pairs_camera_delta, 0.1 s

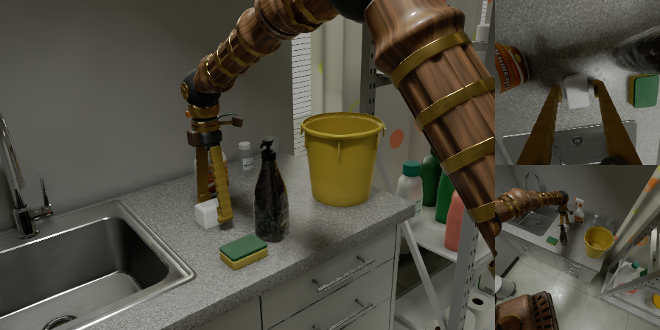R -87 113 1125, 7 93 37, 56 27 -78, 88. Camera 553, -6 -93 -37

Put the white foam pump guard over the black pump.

position x=+0 y=+3 z=+1 grip=-40
